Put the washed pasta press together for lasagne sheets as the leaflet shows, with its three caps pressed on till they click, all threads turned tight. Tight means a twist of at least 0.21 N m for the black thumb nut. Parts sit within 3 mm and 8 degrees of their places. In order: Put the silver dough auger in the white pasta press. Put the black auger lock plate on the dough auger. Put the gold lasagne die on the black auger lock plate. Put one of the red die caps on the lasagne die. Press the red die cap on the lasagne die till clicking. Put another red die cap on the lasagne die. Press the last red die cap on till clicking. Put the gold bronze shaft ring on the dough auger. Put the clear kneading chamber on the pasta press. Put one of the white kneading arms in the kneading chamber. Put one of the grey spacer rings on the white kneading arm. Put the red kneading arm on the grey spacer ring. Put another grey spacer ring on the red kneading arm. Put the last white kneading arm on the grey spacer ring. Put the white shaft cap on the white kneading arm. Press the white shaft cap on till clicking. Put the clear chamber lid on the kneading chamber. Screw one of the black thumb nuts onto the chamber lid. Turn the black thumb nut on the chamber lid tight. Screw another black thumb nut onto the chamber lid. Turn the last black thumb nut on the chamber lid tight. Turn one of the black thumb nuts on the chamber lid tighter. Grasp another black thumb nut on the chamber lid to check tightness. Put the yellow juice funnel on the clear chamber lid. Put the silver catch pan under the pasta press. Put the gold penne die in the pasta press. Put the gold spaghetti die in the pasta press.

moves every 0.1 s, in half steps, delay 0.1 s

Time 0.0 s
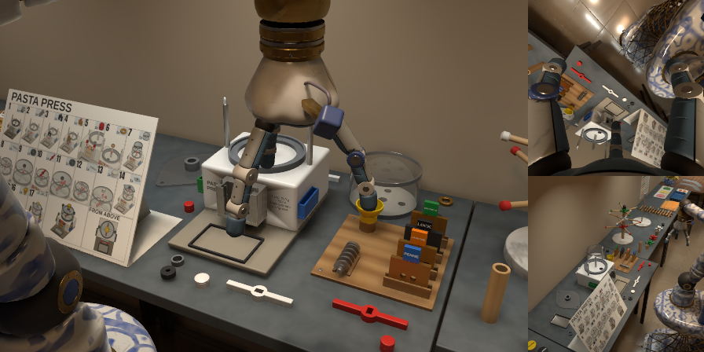C529 R500569369500600500403500524142t500418647i571541647m429541647e425516338

hold
R500494500
R500480500e500482500
R500464500e500464500
R500452500e501454502
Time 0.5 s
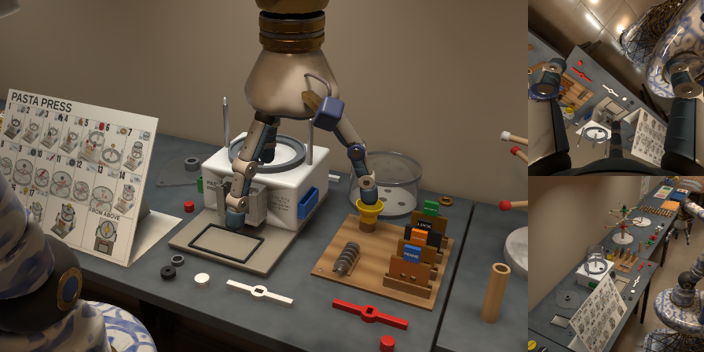C529 R500564369501600500403500524142t500418647i571541647m429541647e425512338

R500450500e501456502
R500452500e501456502
R500456500e500456500
R500466500e499456498
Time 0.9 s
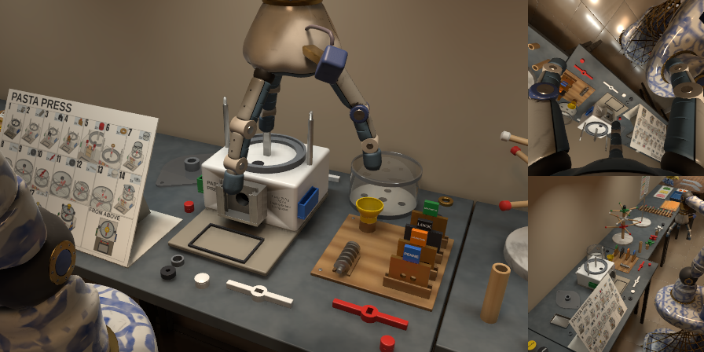C529 R500554369500600500403500524142t500418647i571541647m429541647e425503338

R500482500e499470498
hold
hold
hold
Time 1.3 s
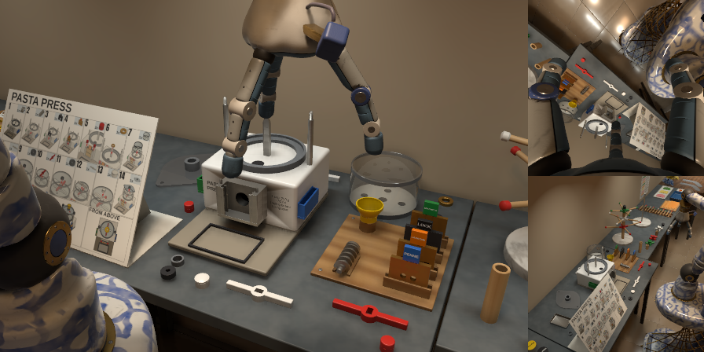C529 R500552369500600500403500524142t500418647i571541647m429541647e425499338

hold
hold
R502500506499500498500
R508502524498500494500e497494522
R515508549497502490500e495486546
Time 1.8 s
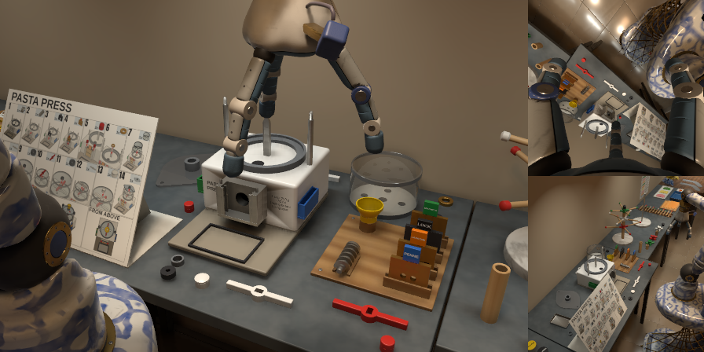C529 R500552370501600500403501524142t500418647i571541647m429541647e425499338

R523520578495504486500e497480572
R534542597496504485500e507480592
R542572611498502487500e523486603
R547602615500504493500e544494607
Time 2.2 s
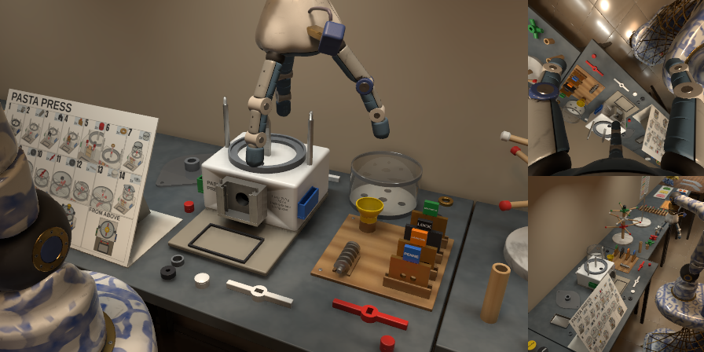C529 R506559387511599496404511526142t500418647i571541647m429541647e425495353

R546630611504506499500
R538646594510508503500e577512582
R525646576513510508500e581518561
R513630558516512511500e579522538
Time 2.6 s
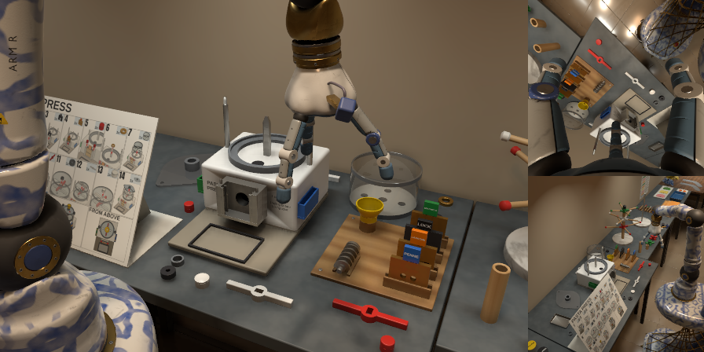C529 R515590410509600499405508531142t500418647i571541647m429541647e442497377

R505604544514512509500e564520522
R500568527512508506500e542514509
R498532511
R500508503504502499500
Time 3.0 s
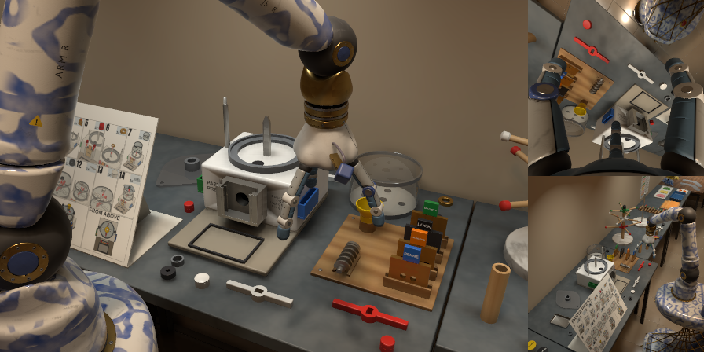C529 R516606417503600506407501537142t500418647i571541647m429541647e453500381

R500500500
hold
hold
R503502508t500505500i495497500m505497500
R507510520t500511500i490495500m509495500
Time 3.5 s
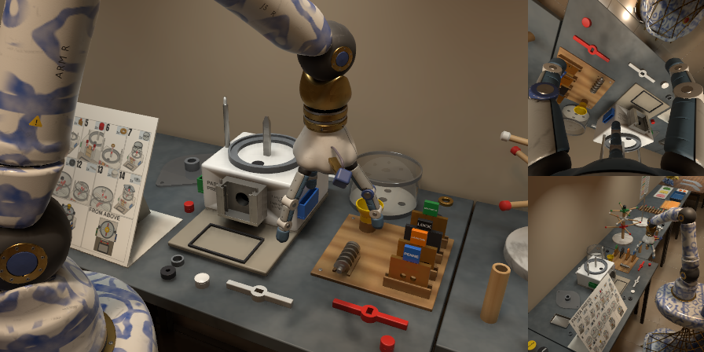C529 R516606417504600507407501538142t500418647i571541647m429541647e453500381

R515532536500502500500t500511500i490494500m510494500
R520554550503504500500t500509500i491495500m509495500
R523572563504506499500t500507500i491495500m509495500
R521580572504508499500t500505500i491495500m509495500
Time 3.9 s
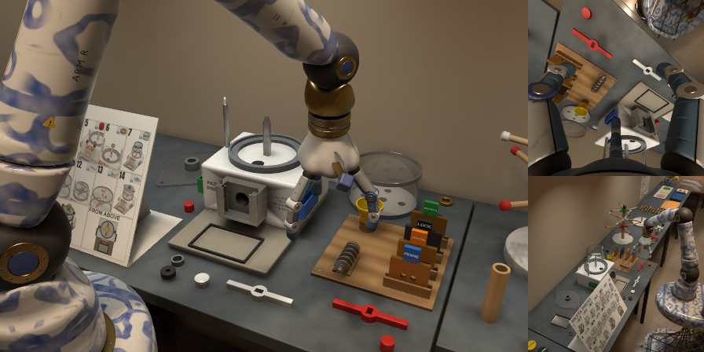C529 R519612424504600507408501539121t500431647i559534647m441534647e458504385

R522582579503508498500t500505500i491495500m509495500
R522580579505508496500t500507500i491494500m509495500
R521576572506506498500t500508500i491494500m509495500
R517568560504506499500t500508500i490494500m510494500
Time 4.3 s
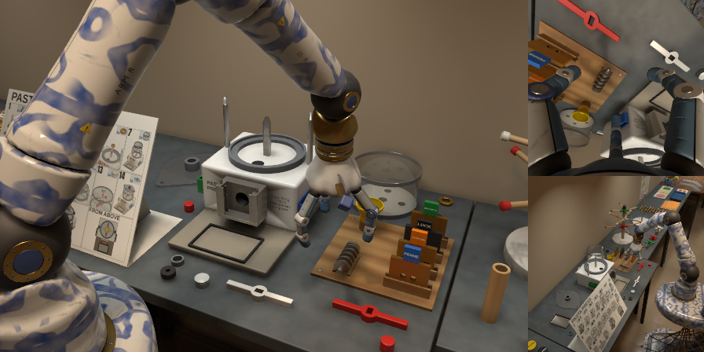C529 R524631441505599509411500545096t500440647i547527647m453527647e472517400

R513552540t500508500i491495500m509495500
R507534522t500508500i496498500m504498500
R503516508t500508500i497499500m503498500
Rt500505500
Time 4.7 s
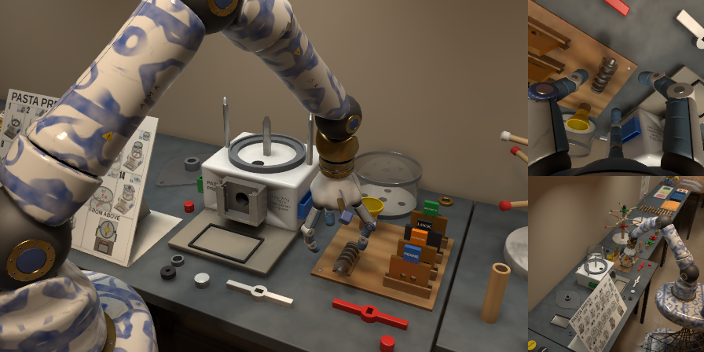C529 R526641449505599510411500546076t500450647i538522647m461522647e476524405

Rt500506499i489494498m511493498
Rt500502500i499499500m501499500
Rt500505499i497498499m504498499
Rt500502500i505502500m496503500
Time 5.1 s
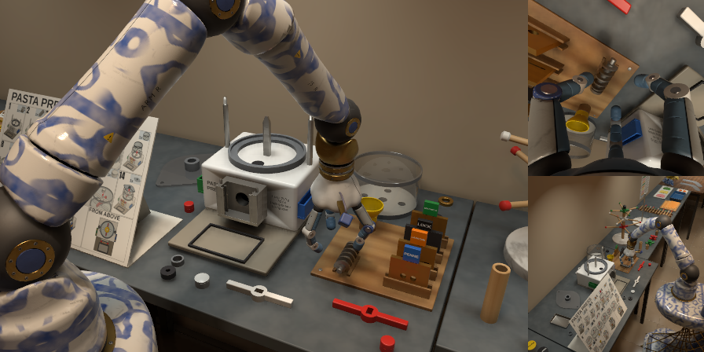C529 R526641449505599511411500546065t500456647i533519646m467519646e476524405

R502504499t500501500
R502510496
R502522496
R505538496502500499500
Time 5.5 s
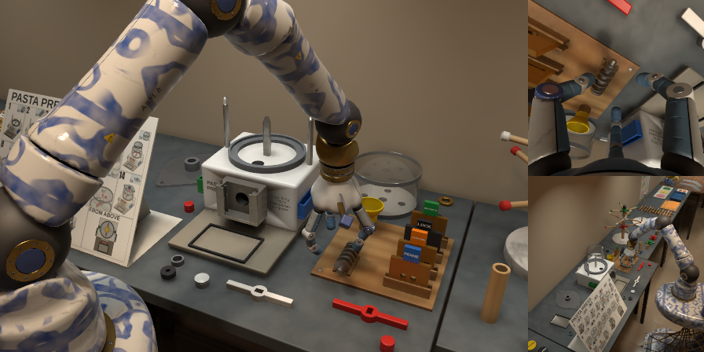C529 R527643448505599511411500546068t500458647i537521646m464521646e477525405

R506546498
R504544502
R501536502t500505500i496498500m504497500
R500526503
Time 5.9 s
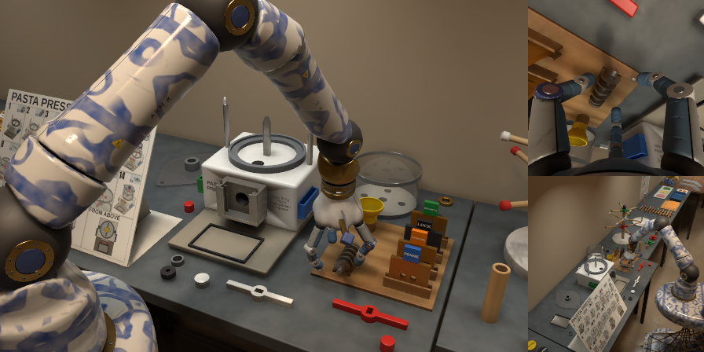C529 R528652448506599511411500546068t500458647i537521646m464521646e481530407

R501516502t500505500i496498500
Rt500505500i496498500m504498500
Rt500505500i496498500m504498500
Rt500499500i496498500m504498500
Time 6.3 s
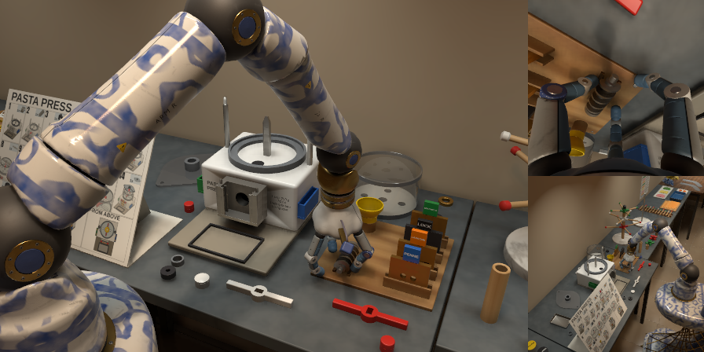C529 R528655449506599511411500546058t500463647i533519646m468518646e482532408

Rt500499499i496498500m504498500
Rt500499499i496498500m504498500
Ri496498500m504498500
Rt500499500i496498500m504498500
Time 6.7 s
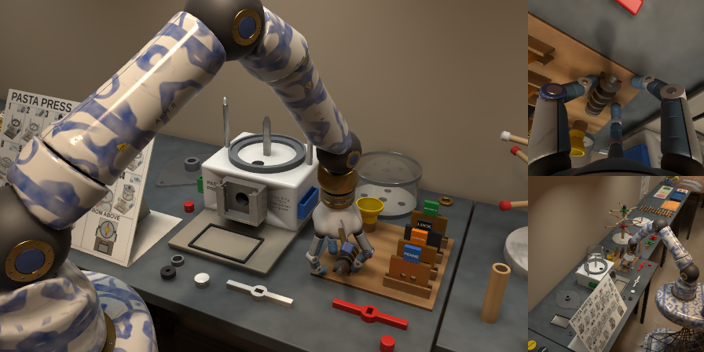C529 R528655449506599511411500546051t500463646i528516646m473516646e482532408

Ri496498500m504498500
Ri496498500m503498500
Ri496498500m503498500
Ri497498500m503498500
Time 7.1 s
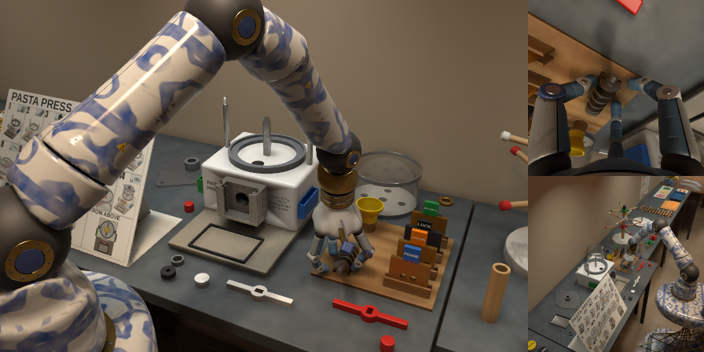C529 R528655449506599511411500546044t500462646i523513646m477513646e482532408

Ri496498500m504498500
Ri497498500m504498500
Ri496498500m504498500
Ri496498500m504498500
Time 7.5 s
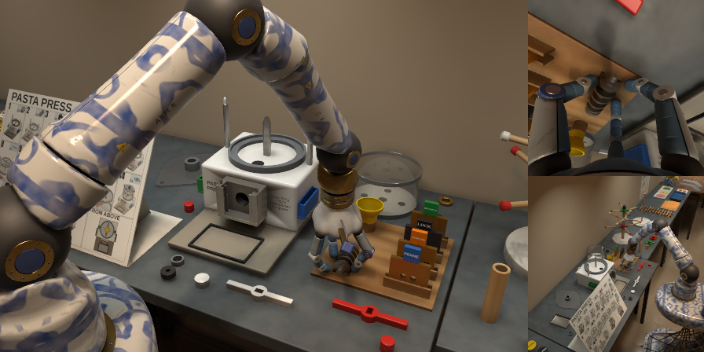C529 R528655449506599511411500546039t500462646i519511646m481511646e482532408

Ri496498500m504498500
Ri496498500m504498500
Ri496498500m504497500
Ri496497500m504497500
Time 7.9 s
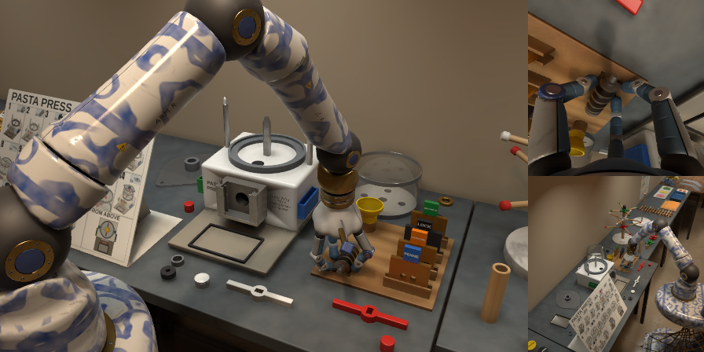C529 R528655449506599511411500546032t500462646i515509646m486509646e482532408

Ri496497500m504497500
Ri496497500m504497500
R500500500i496497500m504497500
Ri495497500m500499500
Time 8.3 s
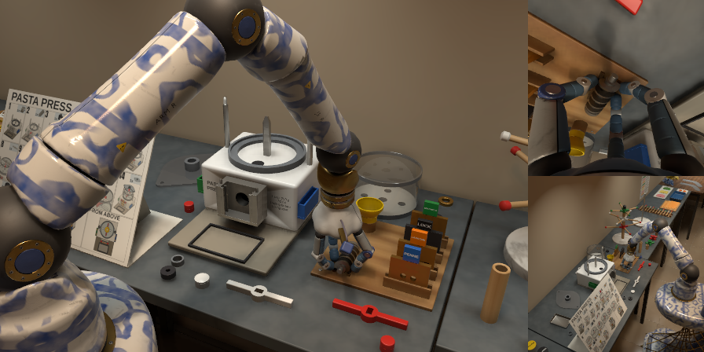C529 R528655449506599511411500546025t500462646i510506647m490506647e482532408

Rt500499500i495496499m499500499
Ri496497499m502499499
Rt500511497i486491490m515491491
Rt500523493i474484478m527484480
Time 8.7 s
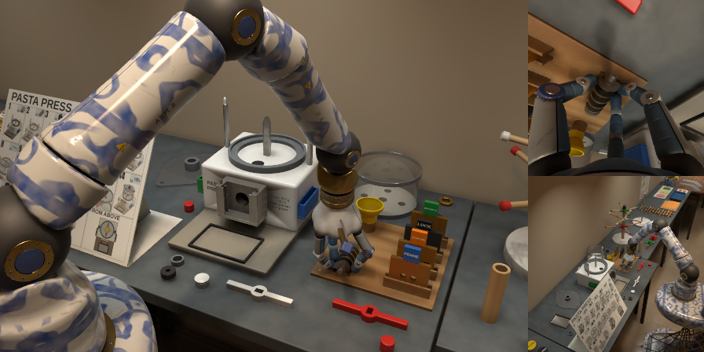C529 R527655449506599511411500546023t500461646i507506648m491505646e482532408

Rt500531488i468479467m532481469
Ri469480468m531481470
R502496499i468479468m531481470
R502492499m531481471
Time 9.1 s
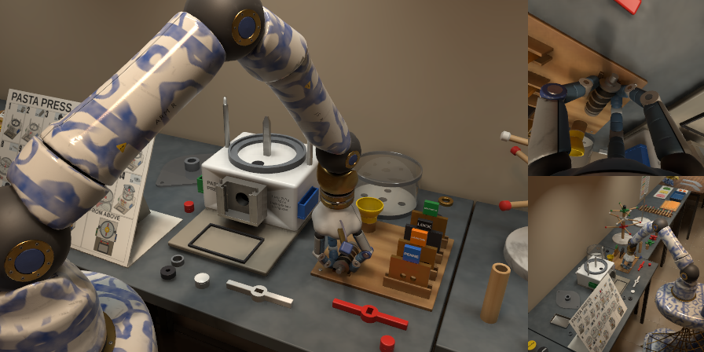C529 R527655449506599511411500547016t500465645i505506646m495504645e482532408

R503486500
R500484500i469480469
R500486500
hold
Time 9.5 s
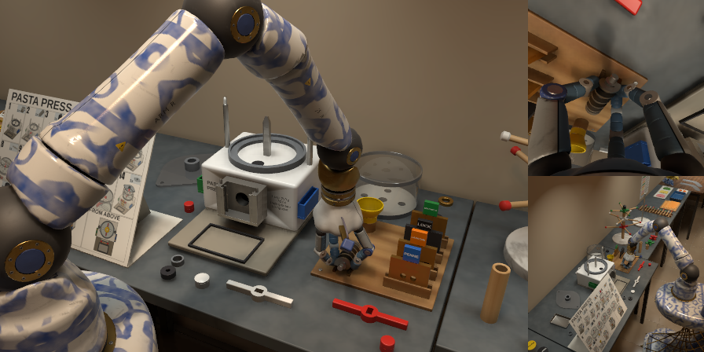C529 R528653449506599511411500546016t500465645i505504646m495504645e481530407

hold
hold
R498486501
R496474501
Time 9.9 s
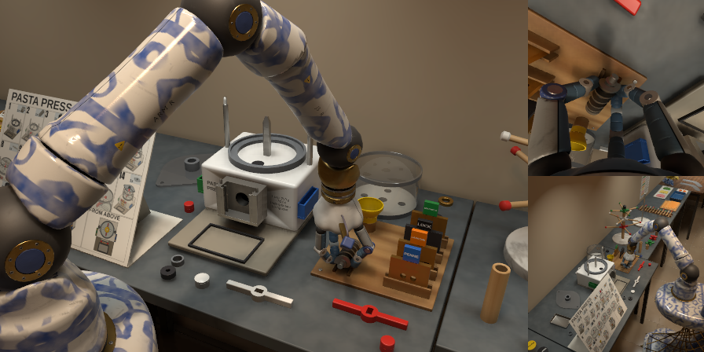C529 R528652449506599511411500546016t500465645i505504646m495504645e481530407

R484468499502500503500
R469468499505500506500
R443474498510500513500
R418482497513500518500
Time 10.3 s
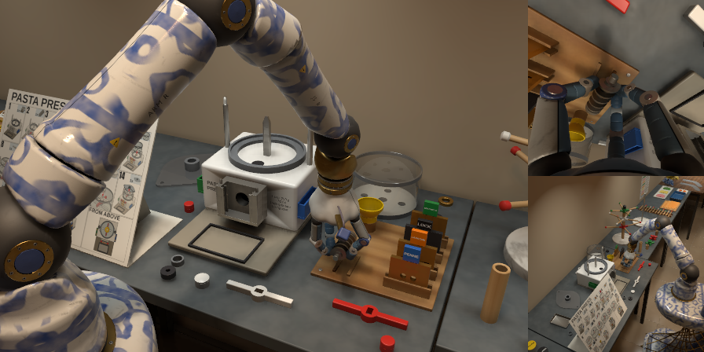C529 R523646449503599514412496546016t500465645i505504646m495504645e478524402

R403486501517502522500
R398486504518502524500
R396484508519500526500e501480459
R394480512518500527500
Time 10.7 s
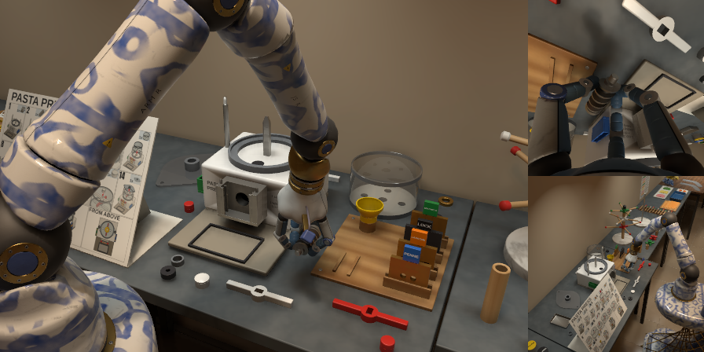C529 R502643449488596525414477546016t500465645i505504646m495504645e478518394

R396478518518500527500
R400476523518500527500
R407474530515500524500
R416474538513500518500
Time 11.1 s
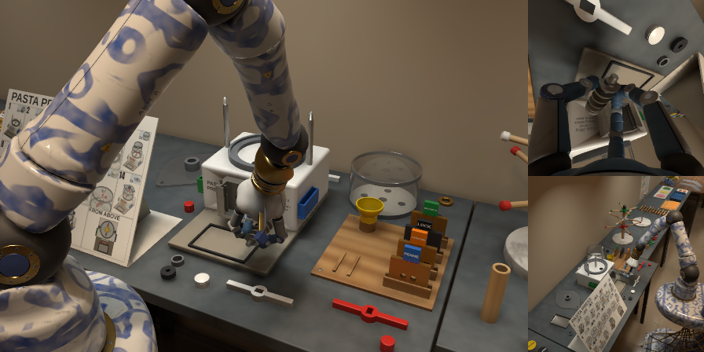C529 R480639454471589536420457542016t500465645i505504646m495504645e479517388

R437480550508500511500
R459488556
R482500546
R498508527
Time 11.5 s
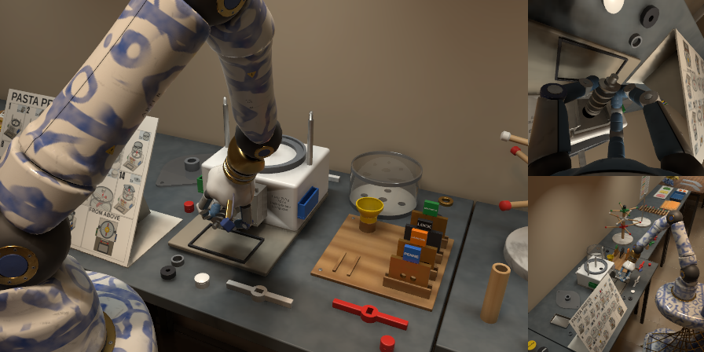C529 R469635463466585540423450540016t500465645i505504646m495504645e478517390

R504508509
R502502503
hold
hold
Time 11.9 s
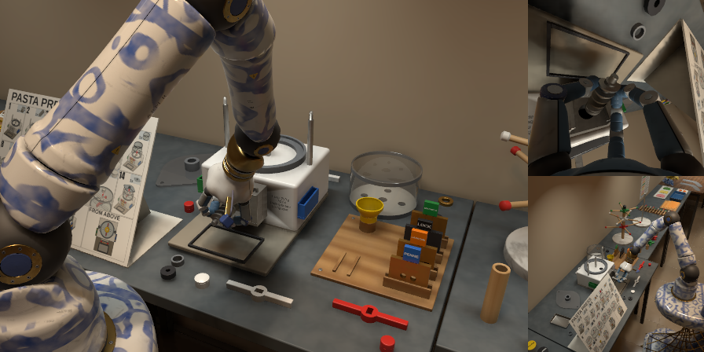C529 R469637467465585540423450540016t500465645i505504646m495504645e479519393

R508502507500502500500
R515506516
R519504526
R519502528
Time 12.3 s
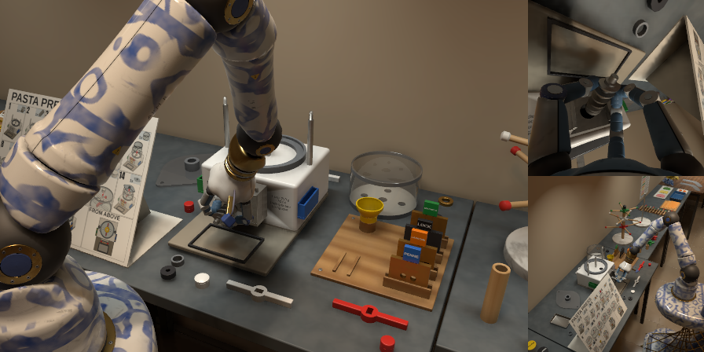C529 R471638469465585541424449541016t500465645i505504646m495504645e480521395

R517500530499500498500
R516500528
R514498525
R513496520
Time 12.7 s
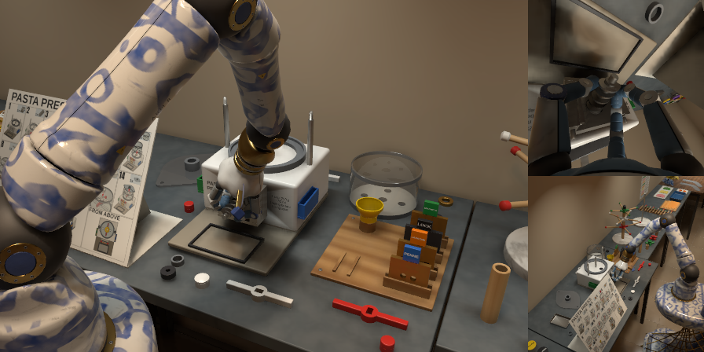C529 R475638475466585540424450541016t500465645i505504646m495504645e480523399

R507498512
hold
R500498500
hold
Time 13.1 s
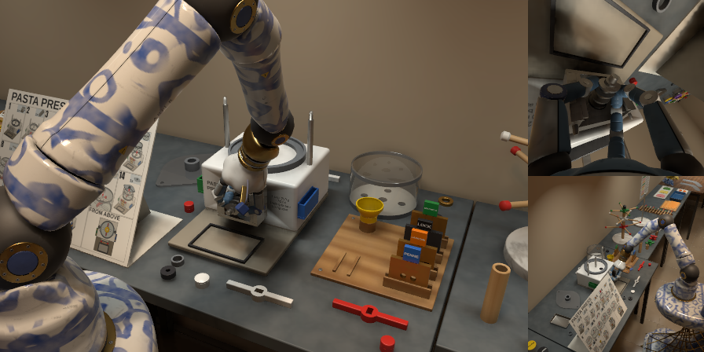C529 R476638477466585540424450541016t500465645i505504646m495504645e480524400

Rt500522492i475484478m525485479
Rt500508498i491494494m509494494
Rt500499500i501500500m499500500
Rt500499500i501501500m499501500
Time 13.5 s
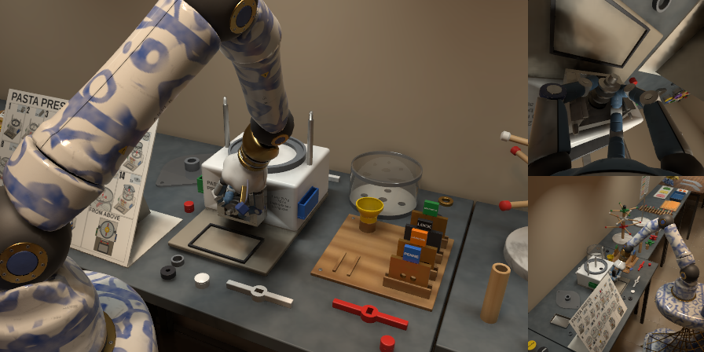C529 R476638477466585540424450541019t500463646i506505646m494504645e480524400

Rt500499500i501501500m499501500
R502496499i501501499m499501499
R502492496t500496500i505503500m494503500
R504488492t500488500i516508500m483509501
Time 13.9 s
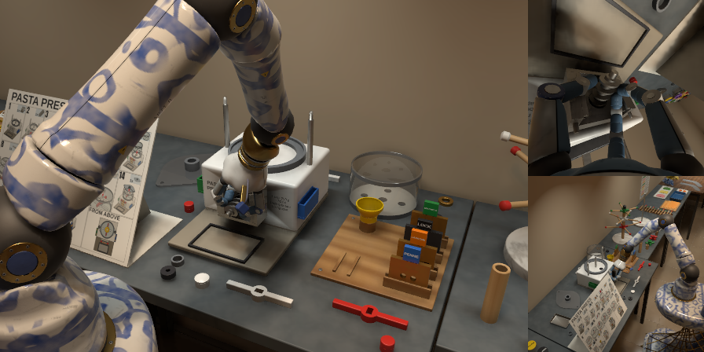C529 R476637477466585540424450541024t500460646i508507646m491506645e480523400

R504484489t500483500i525513500m474514501
R501482482i524513500m477513501
R498482474t500495500m484509500
R495488474t500501500i508504500
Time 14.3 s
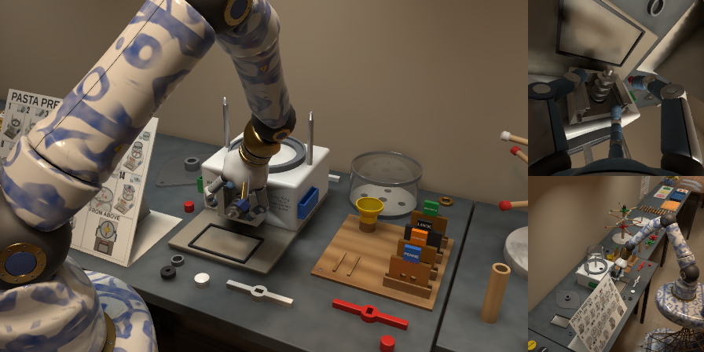C529 R476634474466585540424450541070t500445646i532519647m468519646e479521398

R490494477t500503500
R486500475498496494500t500504500m499500500
R480504470496492485500t500504500
R478510477495488476500t500505500
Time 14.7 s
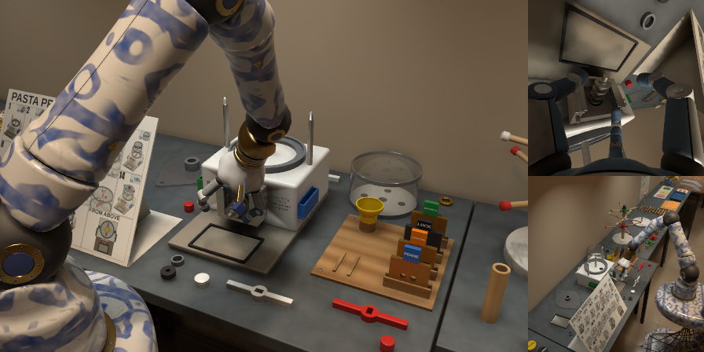C529 R474633468468586539421453540075t500448646i536521646m463522646e477518394

R480514487494486472500t500505500
R482516493493484470500t500505500
R482516493491482469500t500504500
R485512494492486476500t500504500
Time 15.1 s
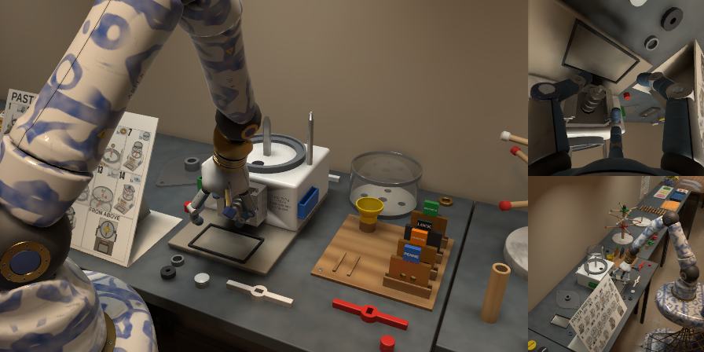C529 R470637465484594532409474531071t500455646i536521646m463521646e466513399

R489508496494490482500
hold
R497500500
hold
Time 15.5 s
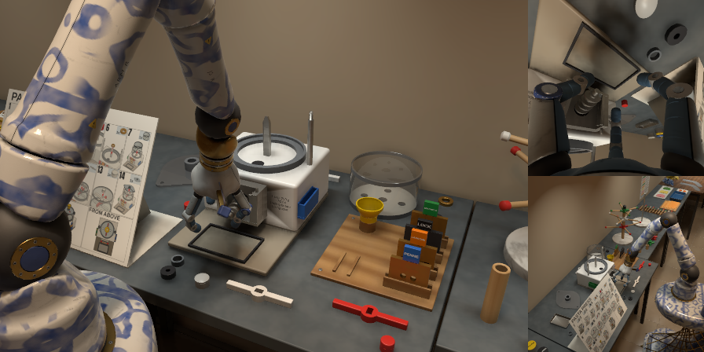C529 R469638465490595529406482527069t500457646i536521646m463521646e461511402

hold
R494504502497494492500
R487508502494488485500
R478512504490482477500
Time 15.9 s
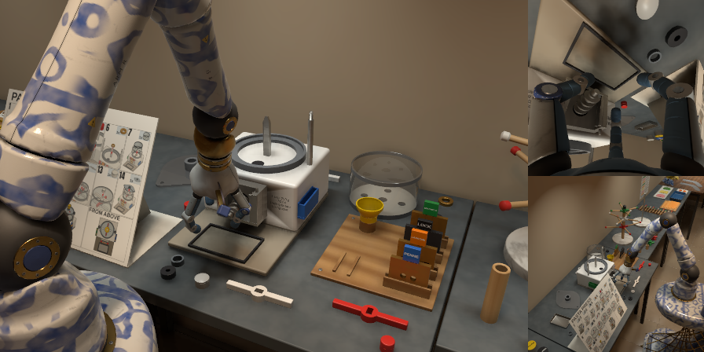C529 R468639465494596526404488524069t500457646i536521646m463521646e457511405

R475514504490478473500
R476514508489478473500
R483512510489482478500
R498506521492490486500
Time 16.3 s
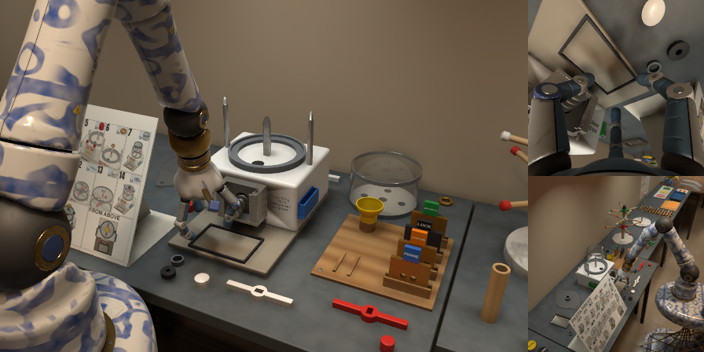C529 R464642466507598519401506509069t500457646i536521646m463521646e443511414

R511500532
R518498537e496514518
R519494538e500514517
R519494538
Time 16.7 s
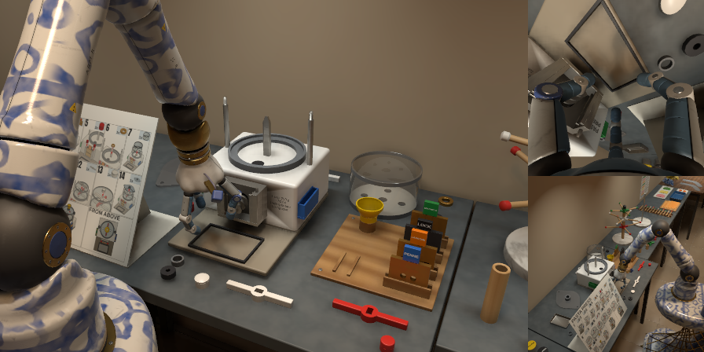C529 R467641473510598518401509508069t500458646i536521646m463521646e441514418

R518494537t500499501
R515496529t500498501
R511496522
R507498512
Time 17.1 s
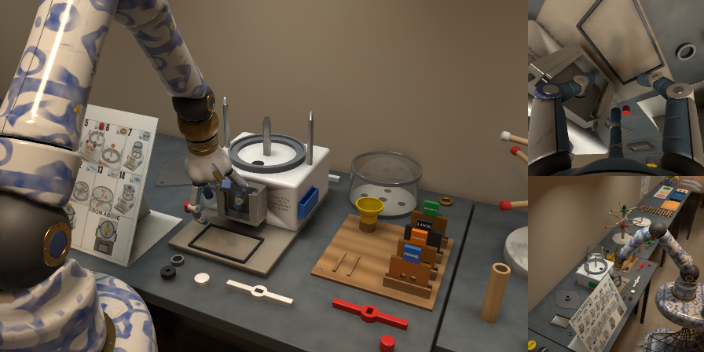C529 R470640480510598518401509508070t500457647i536521646m463521646e443517420

hold
hold
hold
Rt500500499
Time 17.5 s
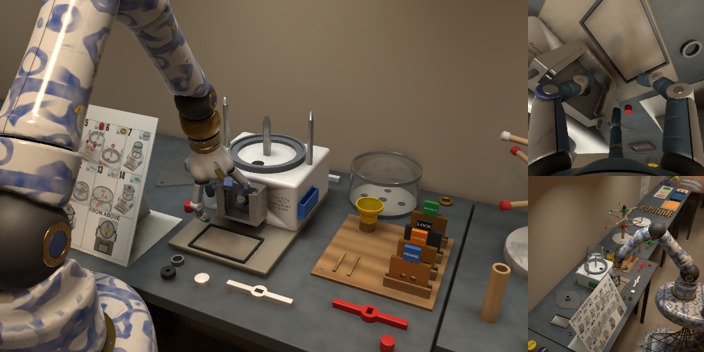C529 R470640480510598518401509508070t500456647i536521646m463521646e443517421

hold
R499498498t500501500
R494498489
R488496477
R479494463
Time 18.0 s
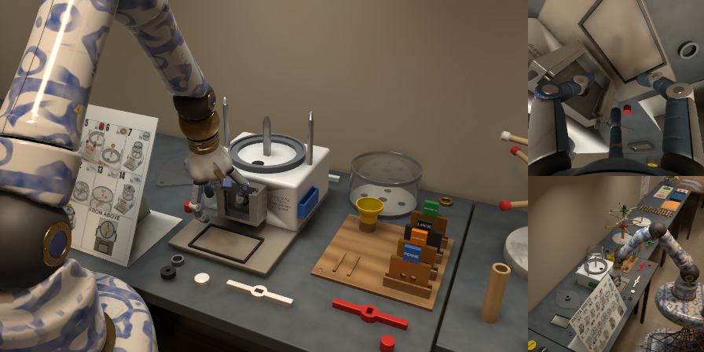C529 R469640479510598518401509508069t500457647i536521646m463521646e442516420

R479488456500502500500t500504500i497498500m503498500
R491480459500510503500t500510500i492495500m508496500
R508472461499520506500t500512500i490494500m510494500
R531468451499534508500t500513500i490494500m510494500
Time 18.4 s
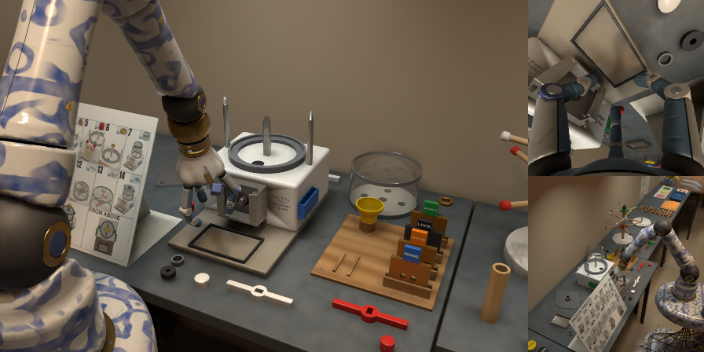C529 R466637471510598518401508513058t500464647i532518647m467519646e440511415

R553468440500546510500t500513500i490494500m510494500
R573470437498554511500t500506500i490494500m510494500
R588474444497558512500t500506500i495498500m504498500
R595478453498558511500i496498500m504498500
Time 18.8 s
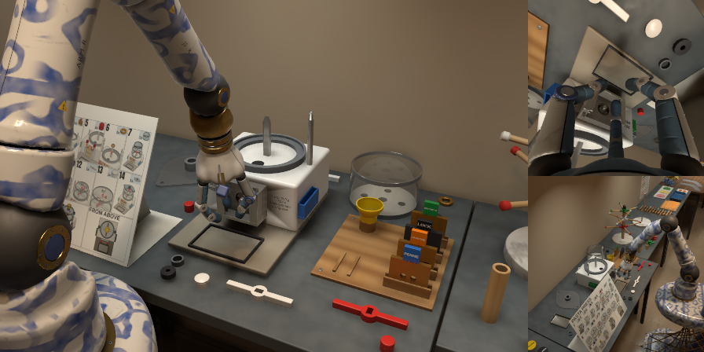C529 R481630457508599514413500550030t500477647i519511647m480512646e445506405

R600482460498558511500t500504499i496498499m504498499
R603484464498560511500t500501500i499499500m501500500e533514507
R606486468497560510500m501499500
R607488472496558508500
